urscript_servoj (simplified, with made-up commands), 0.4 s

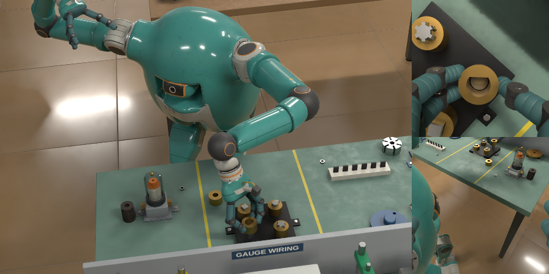R joints -4 80 99 134 -29 78 -99, 229 -236 301, 35 80 -49, 93 -37 4, 126, tips 0 -75 146, 12 74 147, -12 74 147. L joints 111 77 -71 80 -101 99 6, 609 414 64, 9 31 -95, 93 -36 -3, 30, tips 0 23 145, 12 -24 146, -12 -24 147. Torso joints 360. Base. Camera 1775 879 1360, -70 -34 -62, -40 92 -6
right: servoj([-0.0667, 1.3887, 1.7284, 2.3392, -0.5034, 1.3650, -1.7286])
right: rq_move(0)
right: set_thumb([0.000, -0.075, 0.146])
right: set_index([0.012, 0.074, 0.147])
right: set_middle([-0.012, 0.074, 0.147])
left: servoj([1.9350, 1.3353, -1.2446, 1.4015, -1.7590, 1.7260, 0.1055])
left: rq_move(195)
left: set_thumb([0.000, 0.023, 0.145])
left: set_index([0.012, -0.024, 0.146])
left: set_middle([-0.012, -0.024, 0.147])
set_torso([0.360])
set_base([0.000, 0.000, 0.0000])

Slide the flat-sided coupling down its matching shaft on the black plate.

left: servoj([1.9180, 1.3336, -1.2466, 1.4099, -1.7636, 1.7102, 0.1156])
left: rq_move(225)
left: set_thumb([0.000, -0.009, 0.130])
left: set_index([0.012, 0.004, 0.135])
left: set_middle([-0.012, 0.005, 0.135])
